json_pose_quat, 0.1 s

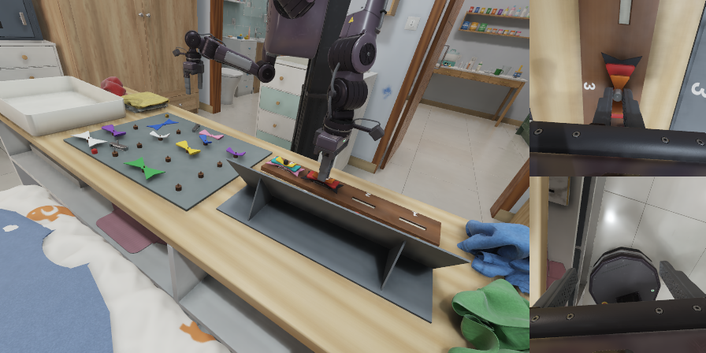R 442 -110 835, 0 0 -100, -26 -96 0, 110. L -28 576 831, 0 0 -100, 59 81 0, 13. Base. Camera 184 1130 1157, -9 -84 -53, -99 3 12
{"right": {"position": [0.442, -0.110, 0.835], "rotation": [0.001, 0.991, -0.133, -0.001], "gripper": 0.110}, "left": {"position": [-0.028, 0.576, 0.831], "rotation": [0.002, -0.308, -0.951, 0.001], "gripper": 0.013}, "base": [0.000, 0.000, 0.000]}

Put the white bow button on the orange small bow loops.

{"left": {"rotation": [0.001, -0.308, -0.951, 0.000], "gripper": 0.025}}
